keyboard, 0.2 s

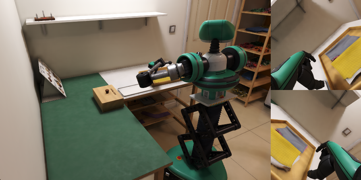R 468 671 1786, -17 92 34, -52 -38 77, 46, tips 15 5 125, 15 89 126, 6 44 74, -10 40 66, -21 39 59. L 164 671 1645, -17 93 34, 28 37 -88, 47, tips 15 -4 125, 15 -89 125, 7 -43 74, -10 -40 66, -22 -39 60. Base. Camera 815, 0 47 88, 100 0 0

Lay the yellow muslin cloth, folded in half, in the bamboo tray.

R> d9 r18 s3 k1 z20 thumb 0 -10 -1 index 0 7 0 L> a3 r19 s8 k1 z20 thumb 0 9 -1 index 0 -9 -1
